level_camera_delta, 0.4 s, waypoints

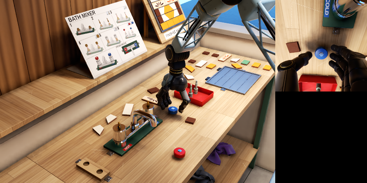R 160 777 1236, -2 100 1, -80 -2 60, 57, tips 0 -41 176, 30 39 178, 0 39 178, -30 39 178. Camera 820, -1 49 87, 100 2 0

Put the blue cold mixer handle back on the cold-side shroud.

R500516500500500500484t500509500i500492500m500492500r500492500
